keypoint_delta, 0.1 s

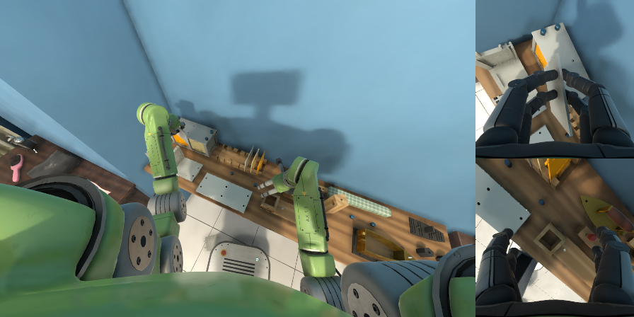R 172 658 285, -9 97 24, 94 0 35, 126, tips 18 -74 147, 18 74 147, -18 74 147, -18 -74 147. L -304 569 552, -9 81 57, 78 -30 55, 0, tips 19 13 147, 18 -2 142, -18 -1 141, -18 14 148. Base. Camera 1649, 0 84 55, 100 0 0

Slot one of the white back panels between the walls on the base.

R500500500i500500500 L466513505477500498481500494t500501498i500503499m500508496r500501499 B500500500
